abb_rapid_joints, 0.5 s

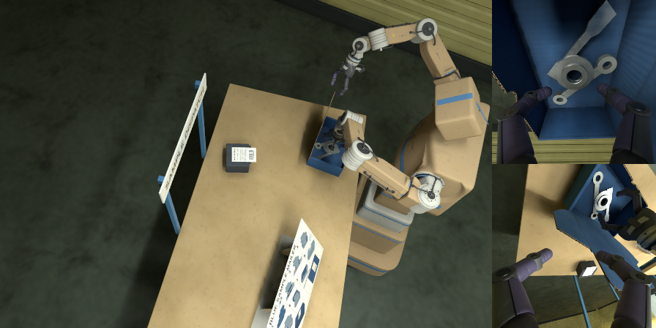R joints 129 26 -121 83 -50 39 37, 499 -156 1055, 14 42 -90, -56 78 27, 64, tips 0 -40 141, 0 41 141. L joints 103 -2 -110 80 -59 14 -2, 405 -3 863, 1 -21 -98, 100 3 0, 66, tips 0 43 146, 0 -40 141. Torso joints 458. Base. Camera 479 1085 2525, 14 -43 -89, -91 -41 6
T_ROB_R: MoveAbsJ [129.1,25.9,-120.9,82.6,-50.0,39.4,36.8], vmax, fine, tool0;
T_ROB_R: g_MoveTo 63.6;
T_ROB_R: Set_thumb [0.0,-39.7,140.6];
T_ROB_R: Set_index [0.0,40.5,141.2];
T_ROB_L: MoveAbsJ [102.7,-2.4,-109.8,80.4,-59.4,14.2,-2.1], vmax, fine, tool0;
T_ROB_L: g_MoveTo 66.4;
T_ROB_L: Set_thumb [0.0,42.8,145.6];
T_ROB_L: Set_index [0.0,-40.2,141.4];
Set_torso [457.7];
Set_base [0.0,0.0,0.0];

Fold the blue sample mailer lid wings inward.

T_ROB_R: MoveAbsJ [126.2,24.4,-120.4,80.4,-46.8,39.1,34.6], vmax, fine, tool0;
T_ROB_R: g_MoveTo 64.4;
T_ROB_R: Set_thumb [0.0,-40.6,140.6];
T_ROB_R: Set_index [0.0,39.9,140.9];
T_ROB_L: MoveAbsJ [111.1,12.3,-97.8,91.8,-67.3,17.4,16.0], vmax, fine, tool0;
T_ROB_L: g_MoveTo 64.2;
T_ROB_L: Set_thumb [0.0,40.8,141.0];
T_ROB_L: Set_index [0.0,-39.9,141.6];
Set_base [0.0,-0.1,0.0];
